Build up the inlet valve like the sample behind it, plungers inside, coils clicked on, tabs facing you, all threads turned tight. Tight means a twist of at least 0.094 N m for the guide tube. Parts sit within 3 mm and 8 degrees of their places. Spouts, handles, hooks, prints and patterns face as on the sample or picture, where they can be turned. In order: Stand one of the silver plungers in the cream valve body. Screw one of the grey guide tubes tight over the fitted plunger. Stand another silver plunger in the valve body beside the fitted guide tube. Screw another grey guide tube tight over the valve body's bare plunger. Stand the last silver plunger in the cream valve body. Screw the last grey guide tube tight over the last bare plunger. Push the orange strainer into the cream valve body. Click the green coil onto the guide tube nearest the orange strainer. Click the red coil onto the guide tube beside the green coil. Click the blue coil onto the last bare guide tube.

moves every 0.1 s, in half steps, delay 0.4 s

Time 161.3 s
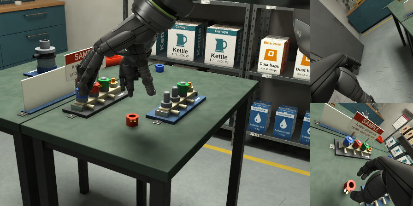C522 R485583474500600500470500596035t512516605i520563605m505563606r492534555l482533550e533499500 L488549379500600500600500492081t513510603i518411604m503410605r489410602l476412586e571506329

R508540524500454500500
R510544528500452500500e499516545
R509546530500452500500e499526555
R509546530497452501500e499536562
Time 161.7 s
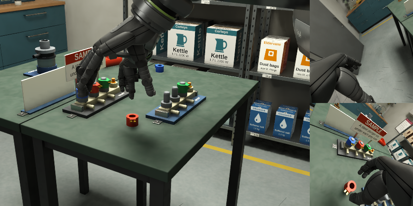C522 R485586475500600500460500591053t512507605i520572606m505572606r492534555l482533550e533500505 L488549379500600500600500492081t513510603i518411604m503410605r489410602l476412586e571505329

R508544527497452501500e503536567
R508540524497452501500e504542565
R508534520500452500500e506542562
R508530517500452500500e511538563
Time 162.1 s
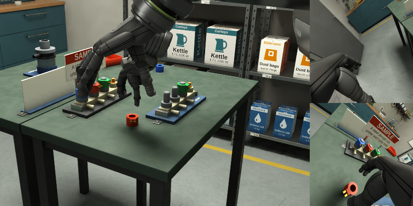C522 R486593479500600501437499578059t512503605i520575605m505575606r492534555l482533550e532503512 L488549379500600500600500492081t513510603i518411604m503410605r489410602l476412586e571506329

R505526513500456500500e511540556
R503520509499462502500e513536552
R503512507499474502500e510528538
Re505520521
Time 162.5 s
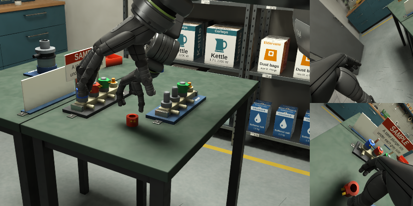C522 R487599483500600500419500559059t512503605i520575605m505575606r492534555l482533550e533509523 L488549379500600500600500492081t513510603i518411604m503410605r489410602l476412586e571506329

hold
R502500501
hold
hold
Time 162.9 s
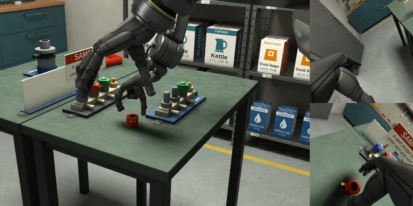C522 R487602484500600500409500542059t512503605i520575605m505575606r492534555l482533550e535513529 L488549379500600500600500492081t513510603i518411604m503410605r489410602l476412586e571506329

R502516504t500502500i500498500m500497500e499524502
R502532504500502500500t500507500i500492500m500492500e502542504 Le496502502
R502536504t500511500i500489500m500488500
R501528503t500511500i500489500m500488500
